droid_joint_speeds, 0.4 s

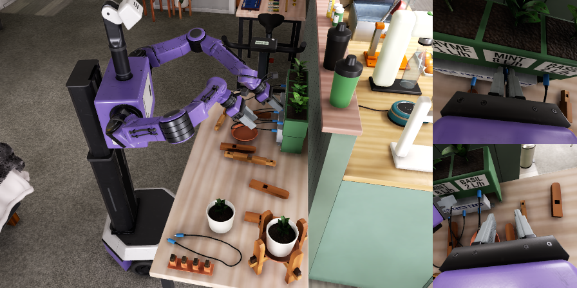R joints 124 35 66 115 39 91 69, 562 -119 169, 71 -15 -68, -21 -98 0, 42. L joints 106 20 71 79 52 59 45, 701 31 127, 71 -15 -69, -21 -98 0, 11. Torso joints 691. Base. Camera 385 -1240 1086, 2 73 -68, 100 -3 -1

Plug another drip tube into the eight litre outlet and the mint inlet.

[0.02, 0.00, 0.00, 0.02, 0.00, 0.02, 0.01, 0.55, -0.05, -0.04, 0.01, -0.10, 0.00, -0.07, -0.02, 1.00, 0.000, 0.000, 0.000, 0.000]
